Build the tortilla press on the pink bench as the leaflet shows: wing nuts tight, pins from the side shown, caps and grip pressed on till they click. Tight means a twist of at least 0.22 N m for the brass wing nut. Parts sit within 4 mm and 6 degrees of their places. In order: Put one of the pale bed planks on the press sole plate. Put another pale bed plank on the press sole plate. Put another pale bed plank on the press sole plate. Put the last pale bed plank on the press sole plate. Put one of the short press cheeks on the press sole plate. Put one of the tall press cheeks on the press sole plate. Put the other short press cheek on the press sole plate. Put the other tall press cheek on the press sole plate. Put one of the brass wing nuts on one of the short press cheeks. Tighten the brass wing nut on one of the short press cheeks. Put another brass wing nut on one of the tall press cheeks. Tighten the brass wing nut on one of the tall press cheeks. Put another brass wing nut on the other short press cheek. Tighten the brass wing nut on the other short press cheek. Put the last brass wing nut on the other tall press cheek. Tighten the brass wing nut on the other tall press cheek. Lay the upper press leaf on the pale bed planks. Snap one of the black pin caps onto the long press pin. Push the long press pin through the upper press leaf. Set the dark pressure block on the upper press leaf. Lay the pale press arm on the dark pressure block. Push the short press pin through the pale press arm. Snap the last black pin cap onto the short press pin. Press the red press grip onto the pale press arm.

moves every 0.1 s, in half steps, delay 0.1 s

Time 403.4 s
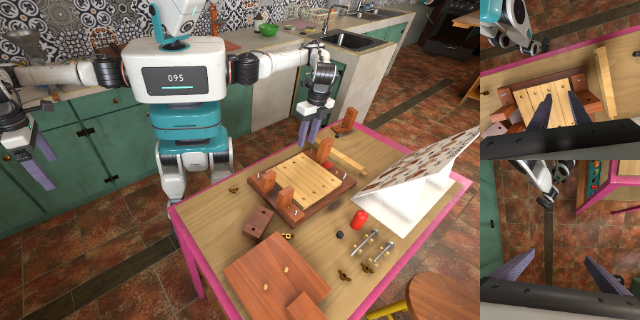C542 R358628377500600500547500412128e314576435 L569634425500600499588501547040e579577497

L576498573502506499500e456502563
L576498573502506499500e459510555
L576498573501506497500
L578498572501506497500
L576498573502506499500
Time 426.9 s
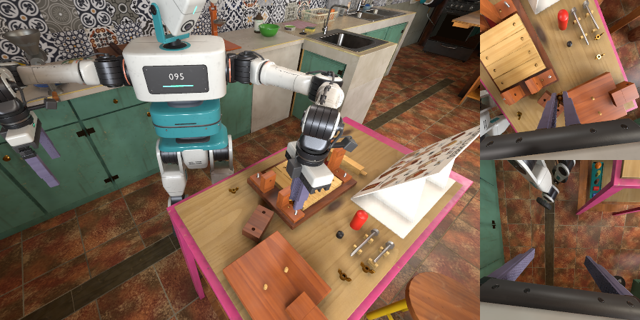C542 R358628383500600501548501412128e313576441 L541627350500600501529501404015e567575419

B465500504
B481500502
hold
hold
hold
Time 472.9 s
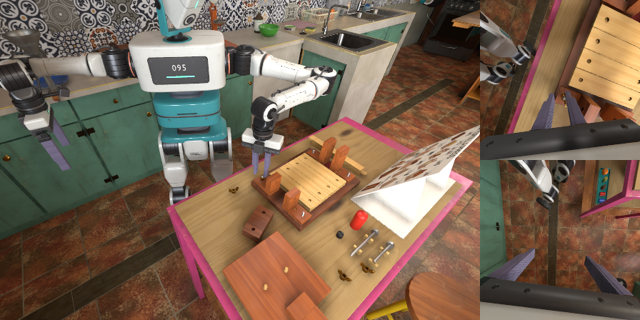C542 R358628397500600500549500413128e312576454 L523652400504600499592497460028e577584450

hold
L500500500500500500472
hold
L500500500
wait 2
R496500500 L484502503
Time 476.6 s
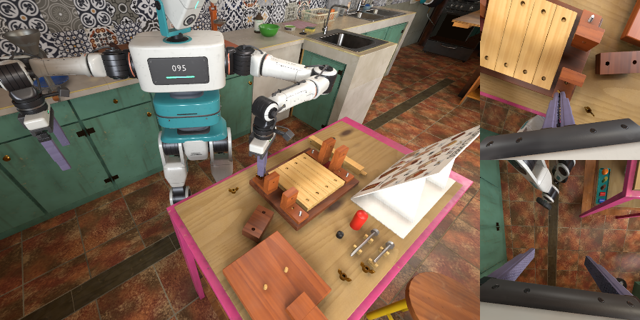C542 R358628397500600500549500413128e312577454 L524651399504600499457500410003e577583451

hold
L500500500500514500500
L500500500502528499500
L500500500502532499500
L500500500500492500500
hold
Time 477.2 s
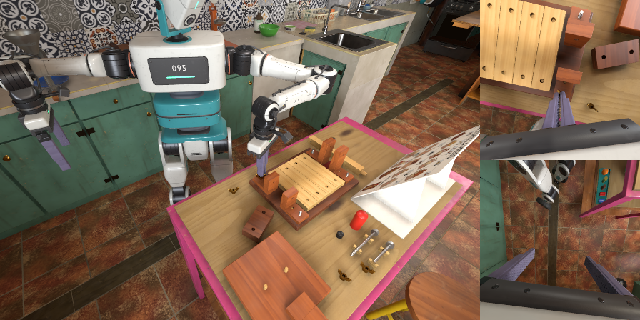C542 R358628397500600500549500413128e312576454 L524651400504600499445501416003e577583451

hold
hold
hold
L500502500500500500527
hold
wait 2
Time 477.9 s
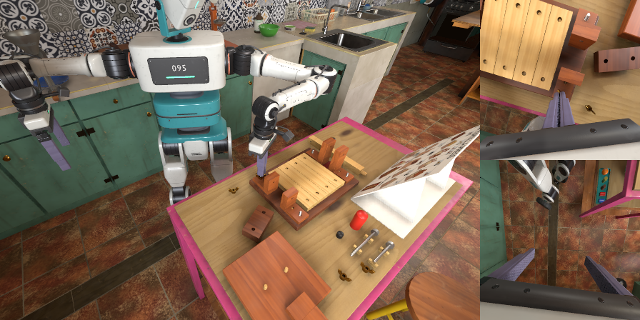C542 R358628397500600500549500413128e312576454 L524651400504600499452501412007e577584451

hold
L497500499
hold
hold
hold
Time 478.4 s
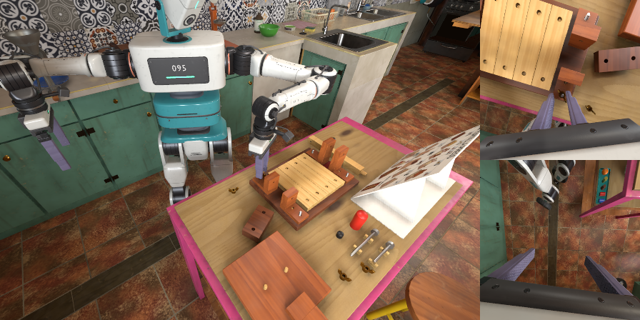C542 R358628397500600500549500413128e312576454 L524651399503600499452500412030e577584451

L500482500
L496464502500496500504
L479464507500484500500
L459478512500470500500
L439502510499454503500
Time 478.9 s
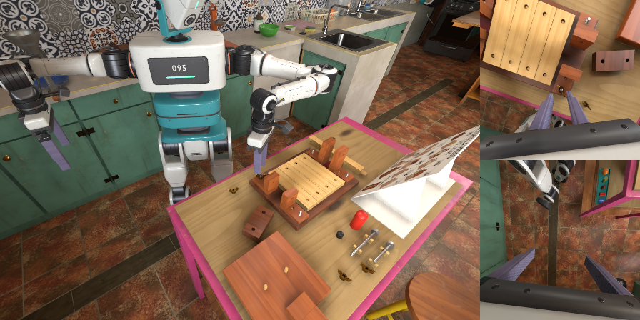C542 R358628397500600500549500413128e312576454 L521645401503600499460500408034e577582450

L425524503499446503500
L426534481501444502500e459510437
L436534459502444504500e453510438
L450528452500452504500e459516453
L465522456499462503500
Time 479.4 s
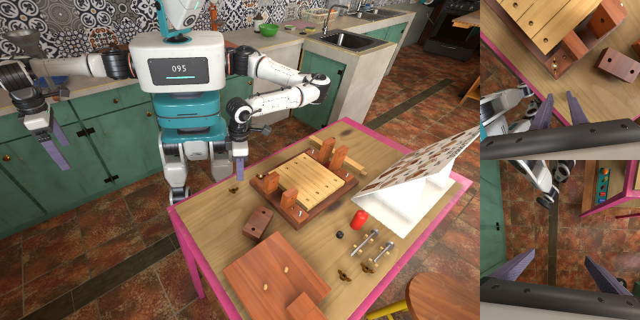C542 R358628397500600500549500413128e312577454 L502652396502600500509500400034e567584435

L481514467499474503500
L489508481498486501500
L496504491498494501500
L498502496
L499500498500498500500
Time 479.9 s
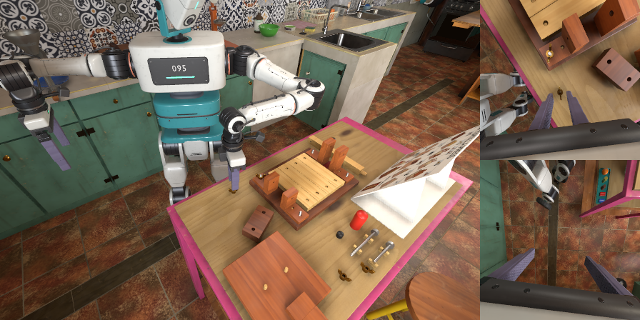C542 R358628397500600500549500413128e312577454 L498655389500600500526500403034e561587429

hold
hold
hold
L500514500500504500500
L500530500
L500534500
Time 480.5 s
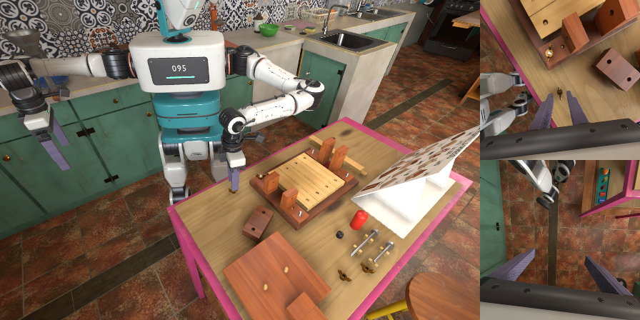C542 R358628397500600500549500413128e312577454 L498656389501600500526500403034e561588429

L500530500500502500500
L500526500
L498524501
L500514500
hold
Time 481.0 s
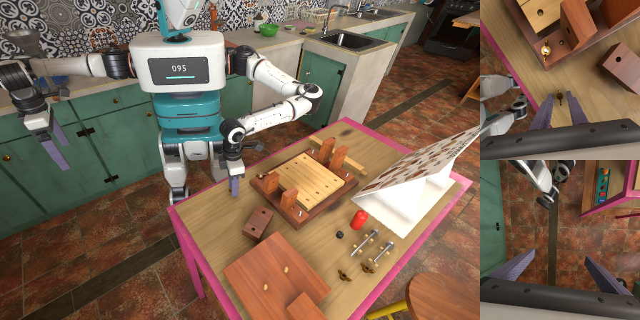C542 R358628397500600500549500413128e312577454 L498664389501600500524500403034e561591429

hold
L501500502500500500466
hold
hold
hold
hold
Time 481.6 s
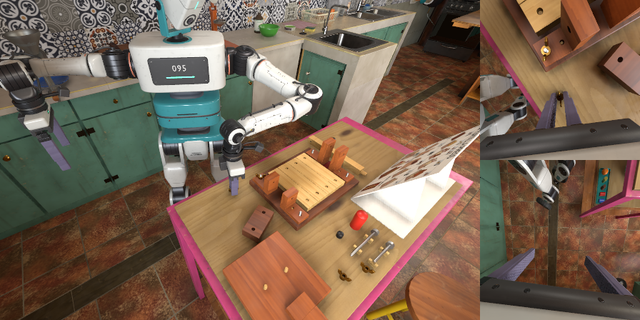C542 R358628397500600500549500413128e312577454 L498664389501600500524500403016e561592430

hold
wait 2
L500478500500498500500
L502452499500492500500
L511432506500470500500
L525424517501450502500
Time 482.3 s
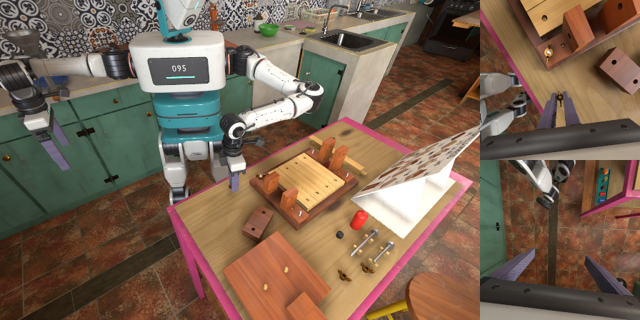C542 R358628397500600500549500413128e312577454 L499657389501600500530500405015e561590430

L551432530501438502500e544468544
L573450542500432500500e551470560
L586472549502430499500e557484578
L589488552502430499500e555494589
L592496553502430499500e549492596
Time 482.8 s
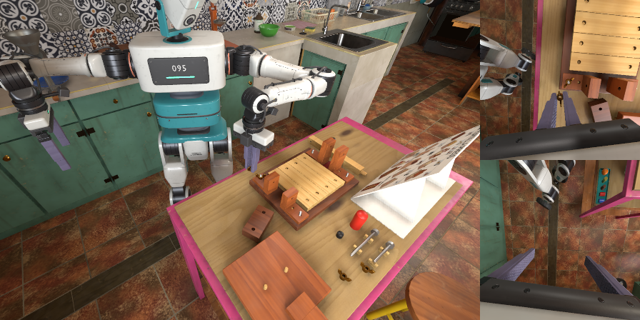C542 R358628397500600500549500413128e312577454 L516643400500600499580500440015e573583444

L592500553502432499500
L592500553502432499500
L592500553502430499500
L591500551500430500500
L591500551500432500500
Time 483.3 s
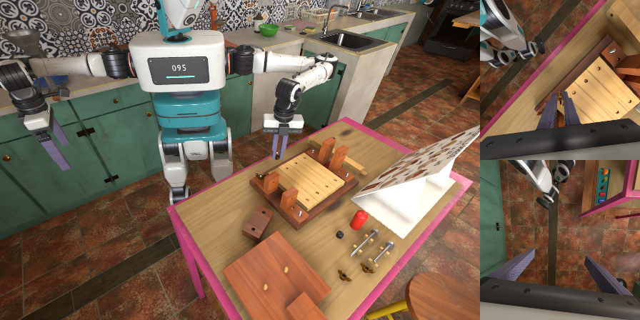C542 R358628397500600500549500413128e312576454 L542643414500600500600500503015e584580473

L592500553502432499500
L592500553502432499500
L591504551500432500500e490494586
L588506550500434500500
L577510545500440500500
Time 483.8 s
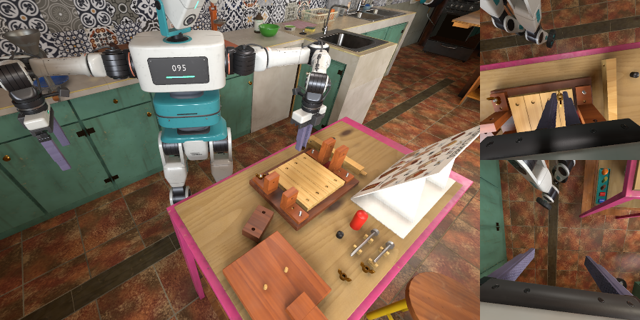C542 R358628397500600500549500413128e312576454 L567644429499600500577501564015e584577500

L562516536501452497500
L540518521501468497500
L520516511500480500500
L507510506500490500500
L503506501
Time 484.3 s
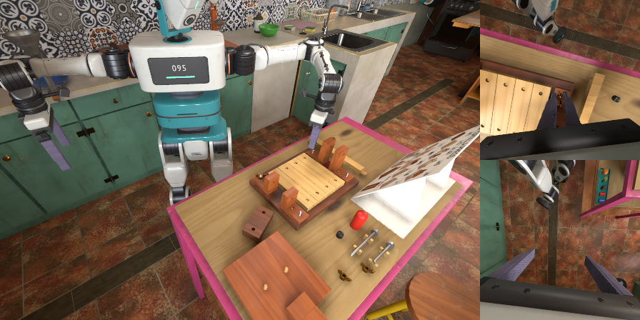C542 R358628397500600500549500413128e312576454 L579648436500600500550500586015e581576511

hold
hold
hold
L507502497
L515504493502502499500
L511502495
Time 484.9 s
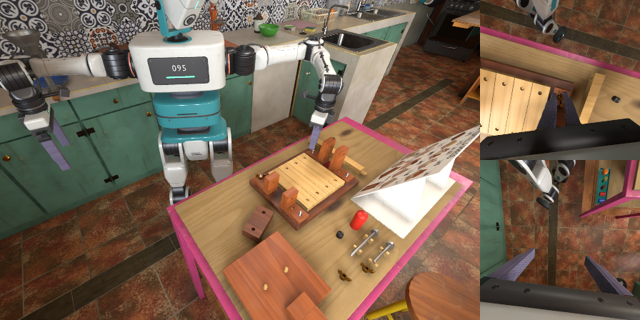C542 R358628397500600500549500413128e312576454 L580648435500600500551500586015e581576511

L504500498499502498500
hold
hold
hold
L500504500
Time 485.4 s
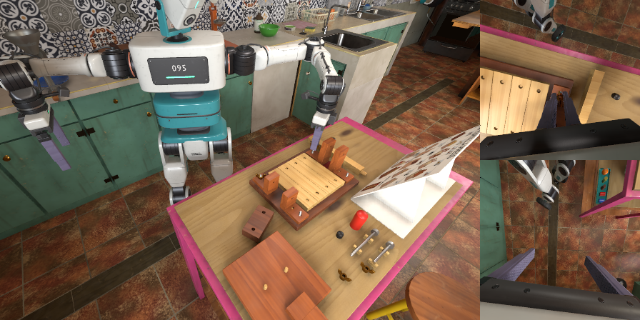C542 R358628397500600500549500413128e312576454 L581649435501600500552500586015e581576510

L500510500
L500512500
L500512500
L500510500
L500500500
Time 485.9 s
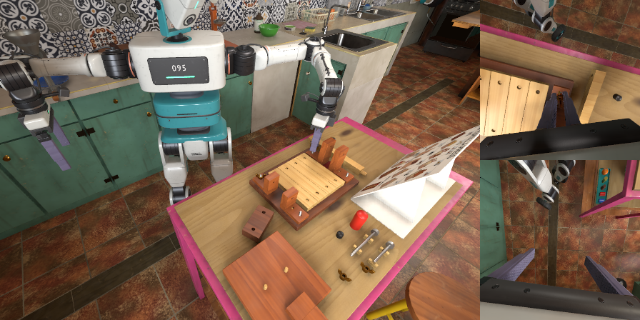C542 R358628397500600500549500413128e312576454 L581651435501600500552500586015e581576510

hold
hold
hold
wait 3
L500496500
L500494500
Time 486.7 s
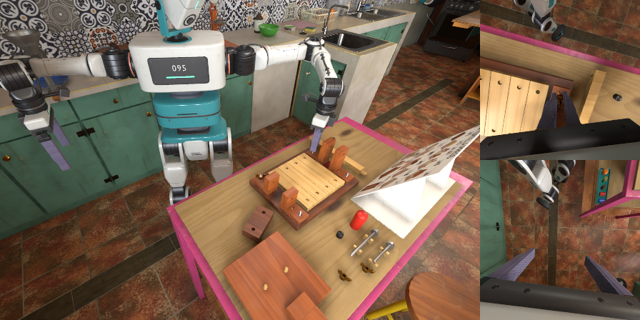C542 R358628397500600500549500413128e312576454 L581651435501600500552500586015e581576510

L500496500501500502500
L498500501
L498504501
L500506500
L500508500
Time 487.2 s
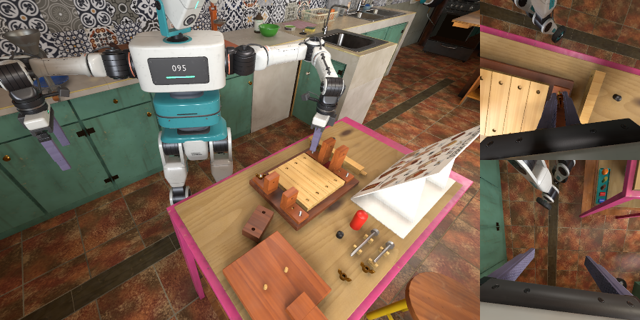C542 R358628397500600500549500413128e312576454 L581650435500600500552500586015e581576510

L500510500
L500510500
L500508500
L500508500
L500508500
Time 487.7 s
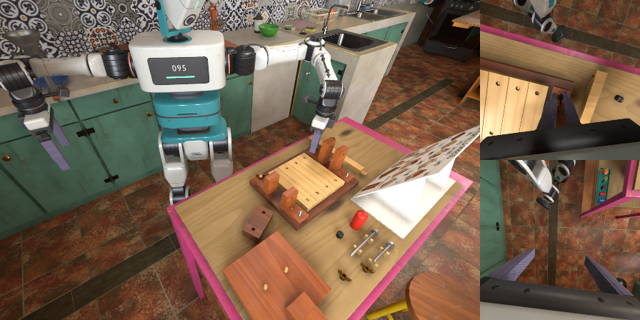C542 R358628397500600500549500413128e312576454 L581653435500600500552500586015e581576509

hold
hold
L500502500498504501500
L500502500498528501500
L500502500500558500500
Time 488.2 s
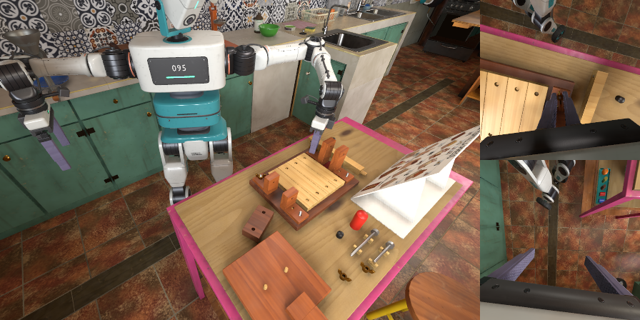C542 R358628397500600500549500413128e312576454 L581653435500600500553500585015e581576509

L502502499500580500500
L502502499500590500500
L502502499500590500500e501504497
L502504499500582500500
L502502499498560501500
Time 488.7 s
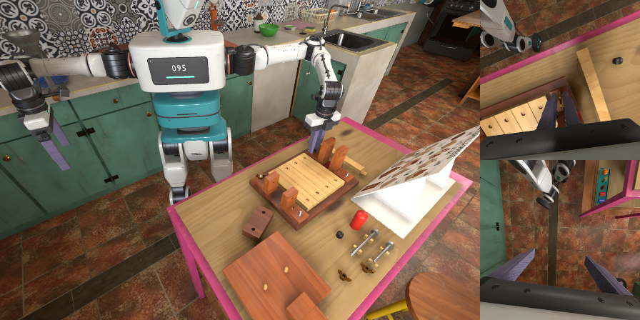C542 R358628397500600500549500413128e312576454 L581654435500600500595500530015e581575509

L502504499500538500516
L502504499500518500500
hold
hold
hold
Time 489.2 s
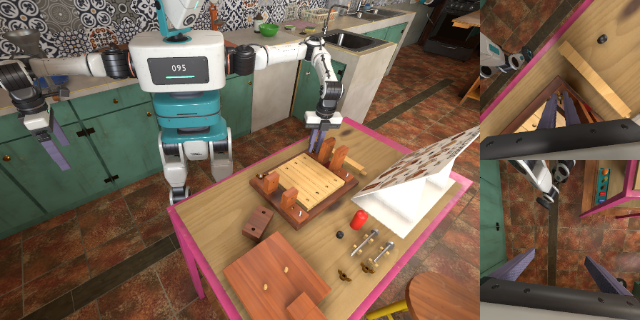C542 R358628397500600500549500413128e312576454 L581654435499600500600501498015e581575509

hold
L502502499
hold
L500498500500494500500
L499490498500458500500
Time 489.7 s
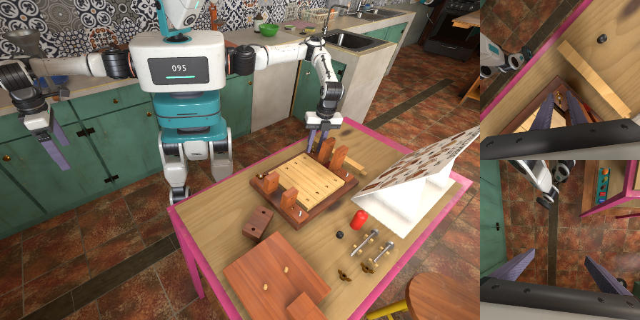C542 R358628397500600500549500413128e312576454 L581654435499600500600501498031e581575509

L499482498500426500500
L499486498500444500500
hold
hold
hold
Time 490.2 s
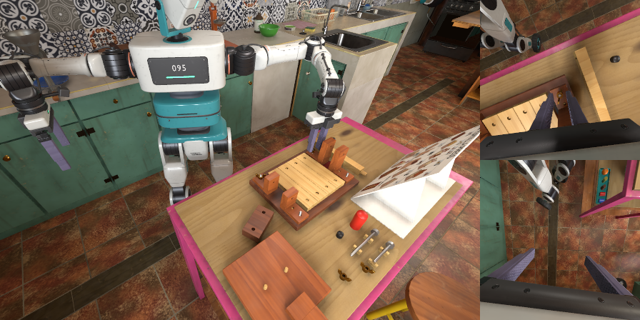C542 R358628397500600500549500413128e312576454 L581651435499600500593501536031e581575509

L500500480500486500500
L500500461500470500500
L496500462500466500500
L491500475500466500500
L487500482500466500500
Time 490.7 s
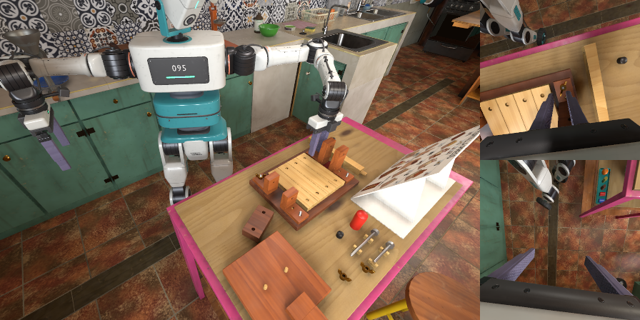C542 R358628397500600500549500413128e312576454 L581651428499600500586501551031e583576503

L484500488500470500500
L474500501500480500500
L466500517e498504516
L467500530
L471500537
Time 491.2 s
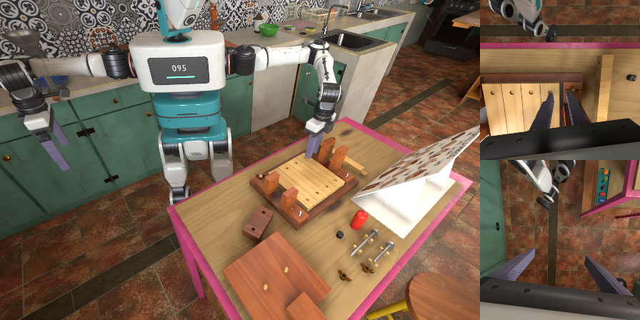C542 R358628397500600500549500413128e312576454 L576651427501600500572500569032e583577502

L489500535
L508500527
L521502521
L526502519
L535502504
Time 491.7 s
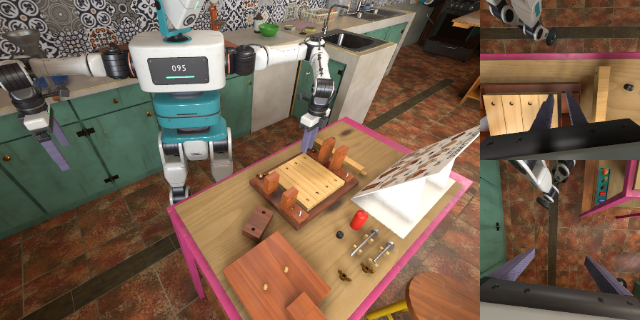C542 R358628397500600500549500413128e312576454 L574651434499600499573501569030e581576509

L540502487
L536502468
L529500461499500498500
L511500465
L492500473
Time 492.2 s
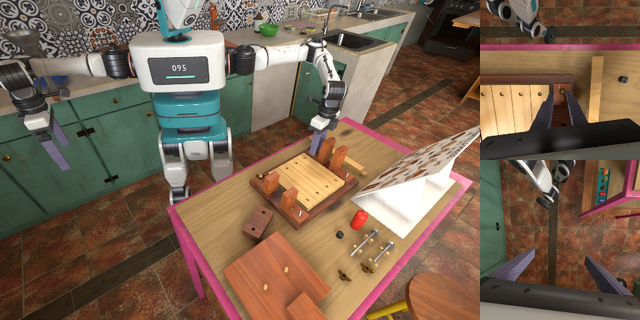C542 R358628397500600500549500413128e312576454 L582652431499600500572500569032e583576505

L479500479
L472498482
L466498498
L466500517
L467500530
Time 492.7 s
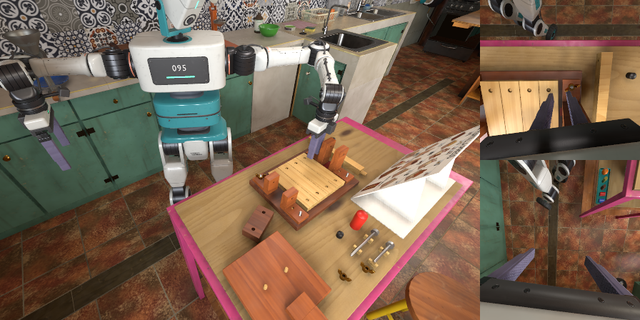C542 R358628397500600500549500413128e312576454 L577652426500600500572500569032e584577501

L471500537
L489500535
L510500528
L521502521e494504525
L528502518e495506518
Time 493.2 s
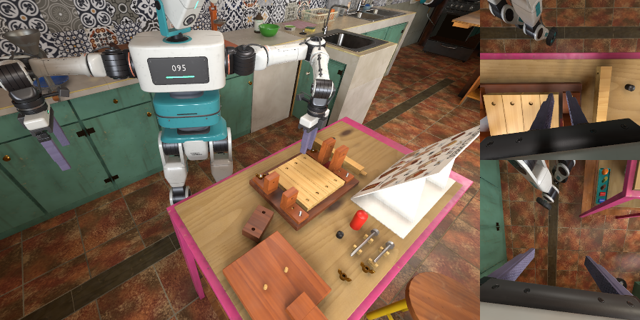C542 R358628397500600500549500413128e312576454 L573652434500600499573501569031e582575508

L534502502
L537502484
L535500467
L529498461
L511500465
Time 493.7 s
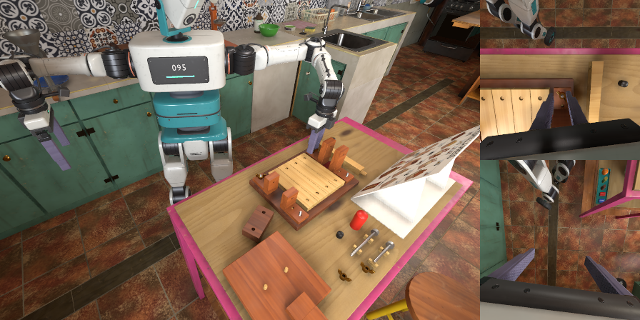C542 R358628397500600500549500413128e312576454 L581652433499600501572500569032e582576507

L492500473
L481500478
L474500481
L466500498
L463498516
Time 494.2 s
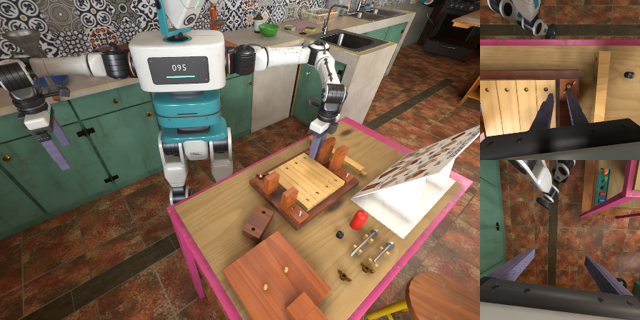C542 R358628397500600500549500413128e312576454 L579652426500600501572500569032e584577500

L467498530
L472500536
L491500535
L510500528
L519502522
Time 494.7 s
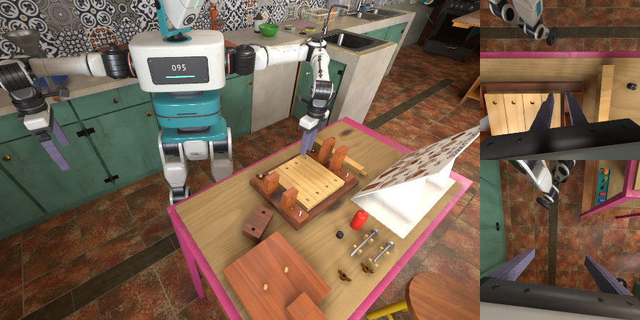C542 R358628397500600500549500413128e312576454 L572652433500600500572500569031e582576507

L526502519
L533502505
L540502491
L537502470
L540502462
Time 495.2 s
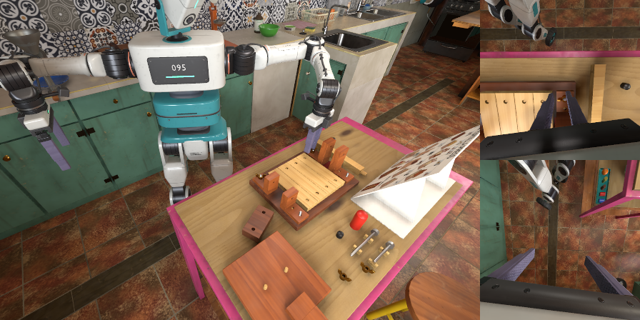C542 R358628397500600500549500413128e312576454 L577652435498600500572501569030e581575509

L520504462
L500504465
L483504466
L475504474
L462504484
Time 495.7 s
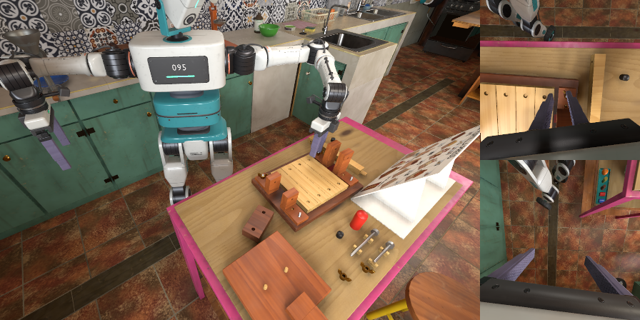C542 R358628397500600500549500413128e312576454 L581652429500600503571498570034e584576502

L452504495493500503500
R497502497 L449504509496488506500
R497502499 L456506513497476508500e496504521
L488502518497468503500
R503498501 L508500518497466503500
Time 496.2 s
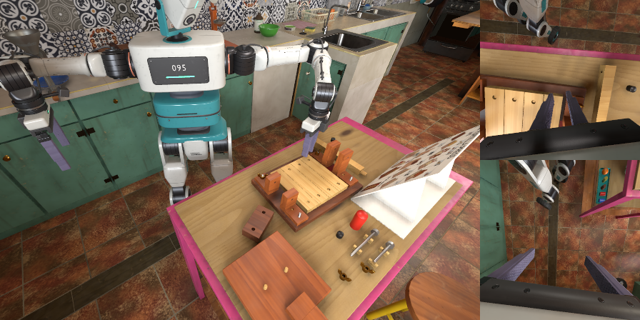C542 R358628397500600500549500413128e312576454 L573652430501600501564499577031e583577504

L516500517499466503500
L521502513500466500500
L529500502500466500500
L537500494500468500500
L526502499500480500500
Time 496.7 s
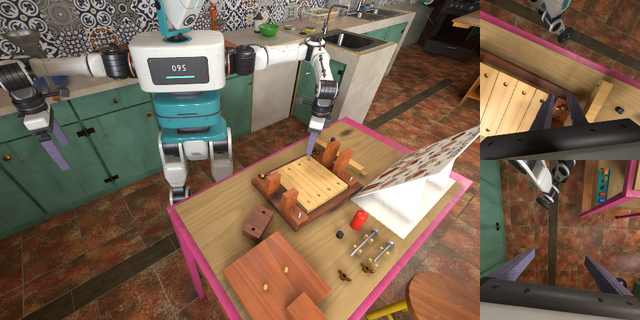C542 R358628397500600500549500413128e312576454 L578652434500600500536500593031e582576509

L512506508
L506510508
L501510502
L500510500
hold
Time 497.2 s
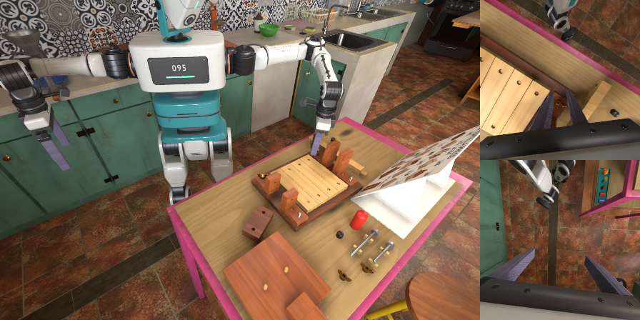C542 R358628397500600500549500413128e312576454 L581654435500600500527500596031e581575509

hold
L500500500500500500468
hold
hold
hold
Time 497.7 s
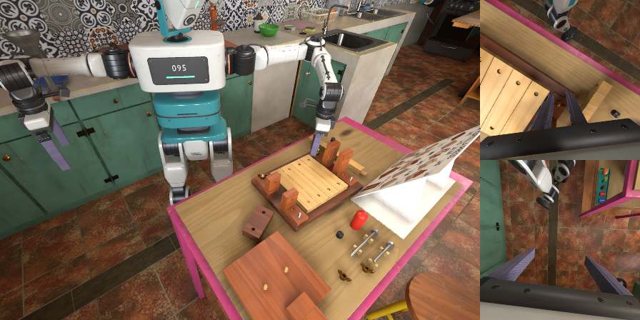C542 R358628397500600500549500413128e312576454 L581655434499600499528501596020e582575509

hold
hold
hold
hold
hold
L502500499500534500500
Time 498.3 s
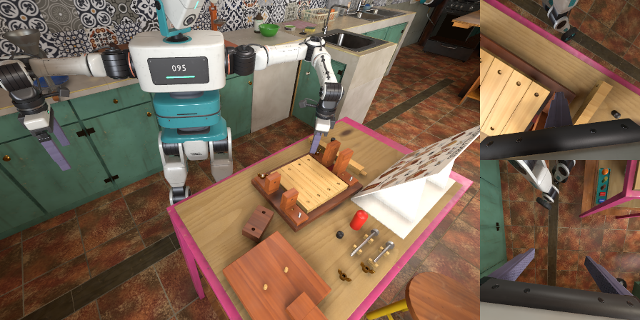C542 R358628397500600500549500413128e312576454 L581655435499600500528500596000e581575509

L502500499500566500500
L502500499499574498500
L502500499499572498500e500506504
L501500497500566500500
L501500497500558500500
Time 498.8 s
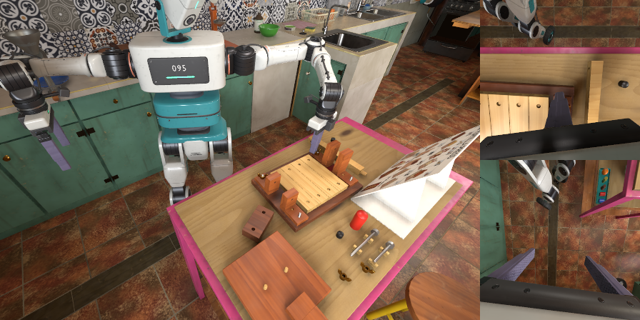C542 R358628397500600500549500413128e312577454 L581655435500600500576500565000e581576509

L501500497500554500500
L499500498498554501500
L498500496498556501500
L498500495498556501500
L497500493498556501500
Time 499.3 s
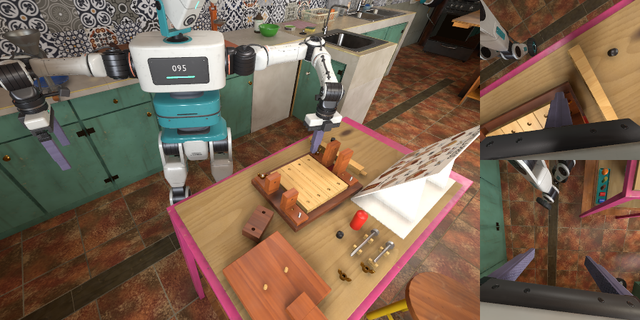C542 R358628397500600500549500413128e312577454 L582655436500600501598500517000e581575509

L496500491498552501500
L495500489498540501500
L495500489496526502500
L498500490496520500500
L502500495497518499500
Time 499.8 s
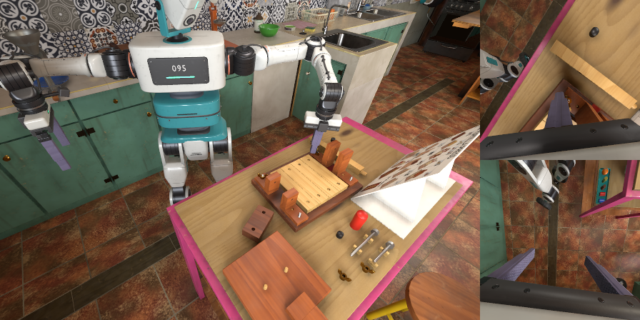C542 R358628397500600500549500413128e312577454 L581655435499600501598501480000e581575509

L501500497498518501500
L501500497500520500500e501506502
L499500498500532500500
L499500498500546500500
L501500502500554500500
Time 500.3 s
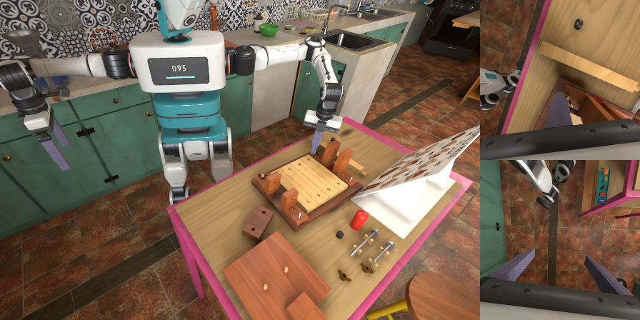C542 R358628397500600500549500413128e312577454 L581655434499600500590501456000e582576509

L500500500498554501500
L501500497498554501500
L501500497499554498500
L502500499499554498500
L502500499500554500500e501506502
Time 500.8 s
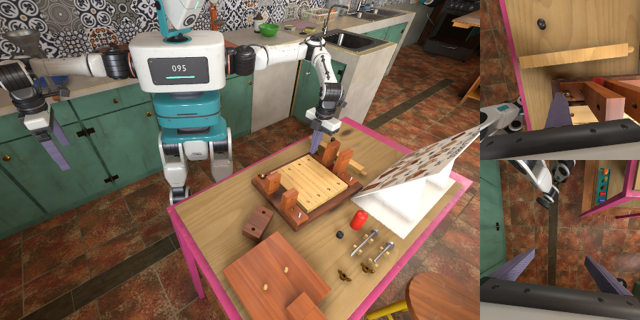C542 R358628397500600500549500413128e312577454 L581655435500600500556500417000e581575509

L502500499500554500500
L501500497500556500500
L500500496498556501500
L499500494498554501500
L497500493498554501500
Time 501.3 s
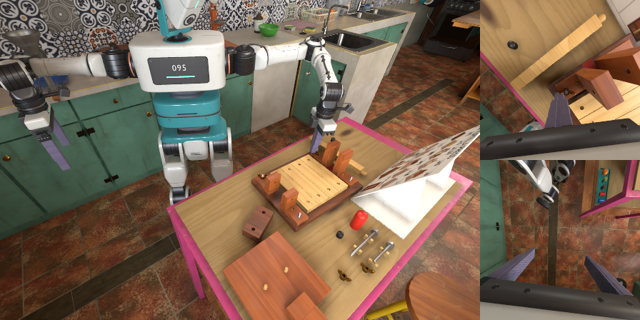C542 R358628397500600500549500413128e312576454 L582655436500600501507501400000e581575509

L496500491498556501500
L495500489496556502500
L496500486496554502500
L497500488496542500500e500506500
L500500496498526501500
